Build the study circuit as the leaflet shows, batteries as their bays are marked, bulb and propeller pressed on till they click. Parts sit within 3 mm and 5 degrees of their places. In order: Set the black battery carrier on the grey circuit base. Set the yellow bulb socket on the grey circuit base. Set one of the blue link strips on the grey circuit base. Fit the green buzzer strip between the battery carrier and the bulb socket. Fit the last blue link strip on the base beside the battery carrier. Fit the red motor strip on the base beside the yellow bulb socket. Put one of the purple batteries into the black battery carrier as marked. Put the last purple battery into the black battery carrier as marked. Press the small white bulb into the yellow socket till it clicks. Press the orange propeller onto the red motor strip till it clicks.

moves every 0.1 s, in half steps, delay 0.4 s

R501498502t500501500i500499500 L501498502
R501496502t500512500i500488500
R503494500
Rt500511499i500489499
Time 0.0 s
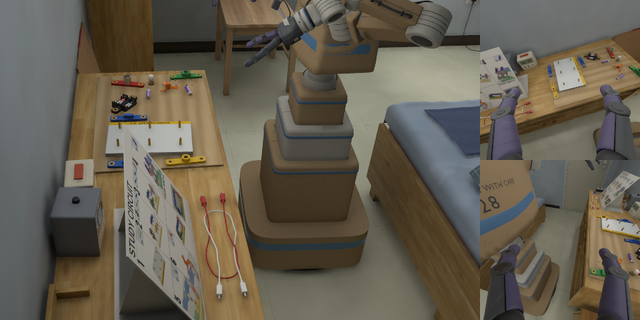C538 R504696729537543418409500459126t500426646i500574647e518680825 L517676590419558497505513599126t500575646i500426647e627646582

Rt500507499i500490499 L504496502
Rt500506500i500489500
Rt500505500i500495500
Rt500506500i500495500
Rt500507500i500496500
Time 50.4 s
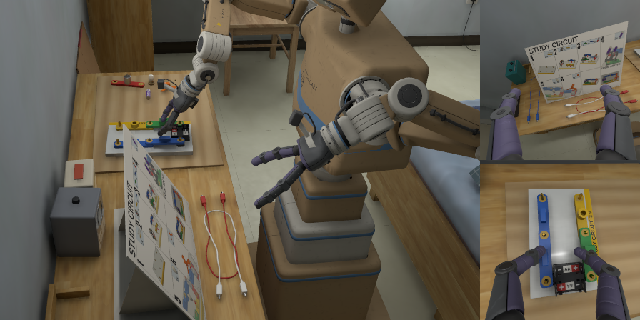C538 R456738595448585507502493600046t500468646i500531647e495649632 L520676457419558491498512599126t500575646i500426647e631647457

R446498622498538507500
R448500618498536507500
R446502616500536506500
R444502620500538506500
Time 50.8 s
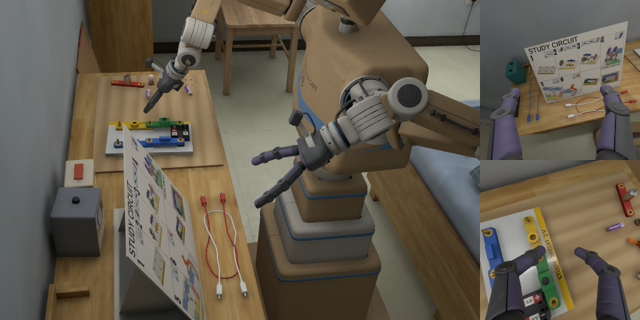C538 R444736621450584520530495595047t500468646i500532647e494647646 L520676457419558491498512599126t500575646i500426647e631647457

R446504619500536506500
R450506608500532506500e494544521
R455508596502530506500e492552506
R470510570501520504500
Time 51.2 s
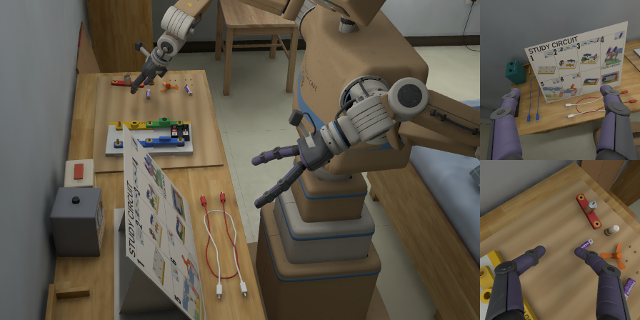C538 R432737646454583532555498584047t500468646i500532647e494650658 L520676457419558491498512599126t500575646i500426647e631647457

R482510544501512504500
R492504522
hold
hold
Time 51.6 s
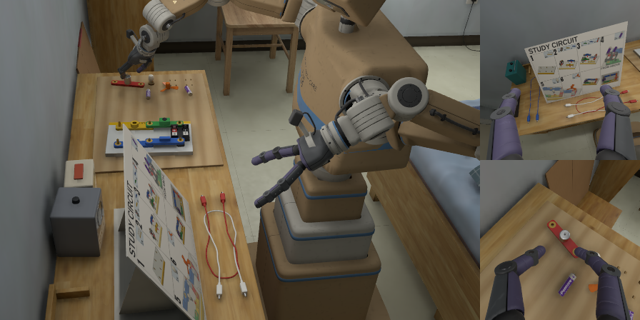C538 R422739669461581543573500568047t500468646i500532647e492659662 L520676458419558491498513599126t500575646i500426647e631647457

hold
R501498502
hold
R500504503t500505500i500495500
R496516508499500498500e496528495 Le496496498
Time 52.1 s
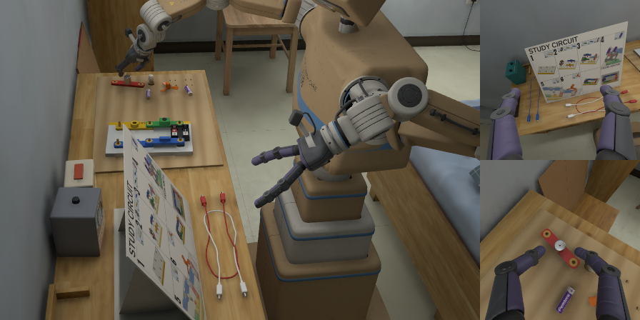C538 R420740673461581544575500566047t500468646i500532647e492661662 L520676457419558491498513599126t500575646i500426647e631647457

R495524512i500495500e495538497
R494528515t500505500i500495500e495534494
R495524510i500495500e495522488
R497520505t500505500i500495500
R498512504t500505500i500495500
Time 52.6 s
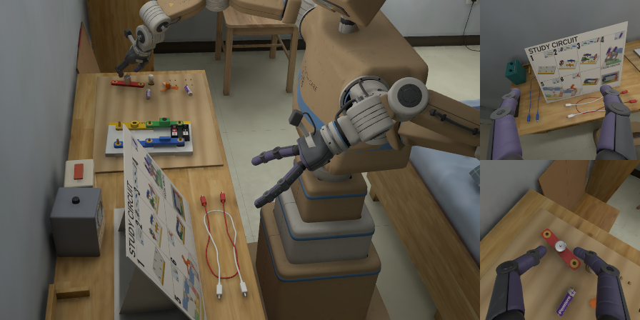C538 R419741673461581544575500566041t500471646i500529647e492664662 L520676457419558491498512599126t500575646i500426647e631647457

Ri500495500
Rt500504500i500495500
Rt500504500i500495500
R504498502t500504500i500495500
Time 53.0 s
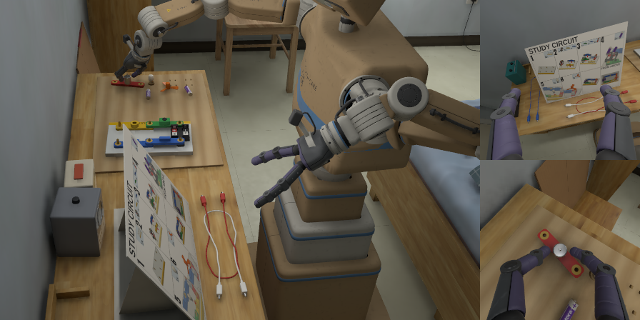C538 R418747676462581544575500566030t500476646i500523646e491669660 L520676457419558491498513599126t500575646i500426647e631646457

Rt500504498i500493497
Rt500514494i500479491
Rt500522489i500467482
Rt500524488i500465480
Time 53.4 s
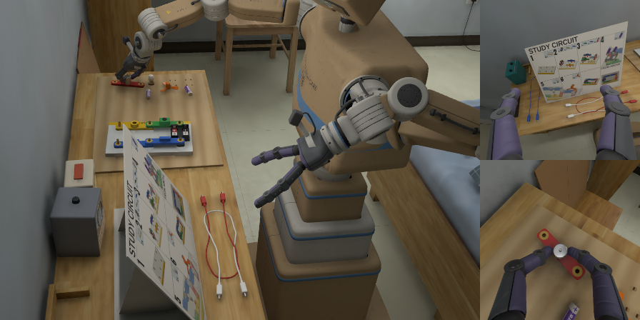C538 R418748676461581544575500566021t500481646i500519647e491670660 L520676457419558491498513599126t500575646i500426647e631646457

Rt500524488
hold
hold
hold
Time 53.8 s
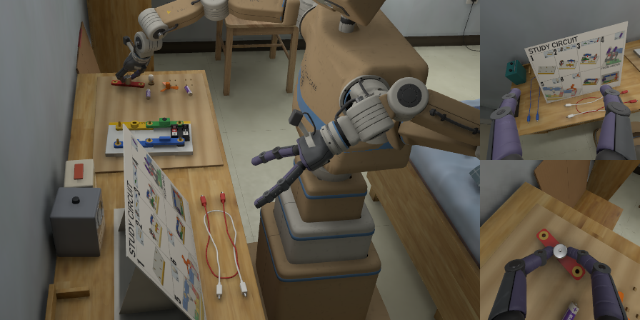C538 R418748676461581544575500566017t500483645i500516646e491669661 L520676457419558491498513599126t500575646i500426647e631646457

R503496500
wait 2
R503498500
hold
R504496502
R504488502
R503476500502498499500
R503464495499490496500
R504452481497478490500
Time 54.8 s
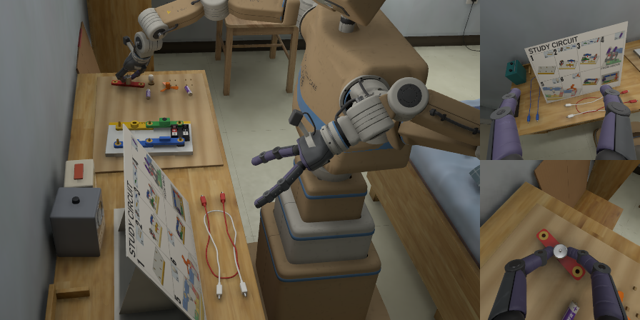C538 R418748675461581544575500566016t500483645i500516646e491669660 L520676457419558491498513599126t500575646i500426647e631646457

R508444457496462485500
R510438431493450482500
R510442410493442482500
R510452397491438484500
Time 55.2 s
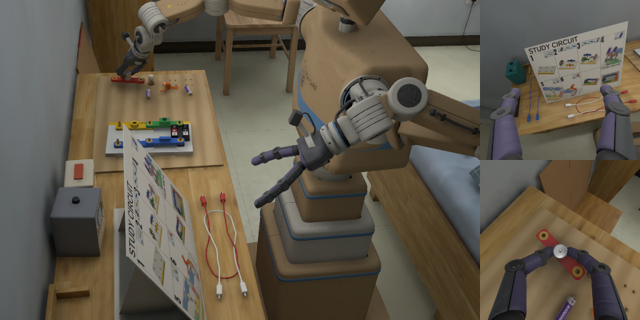C538 R418743674461582542572499570016t500483645i500516646e492666662 L520676457419558491498513599126t500575646i500426647e631646457

R512462390491434486500
R514468389492434491500
R512474387490434495500
R513482382490432498500
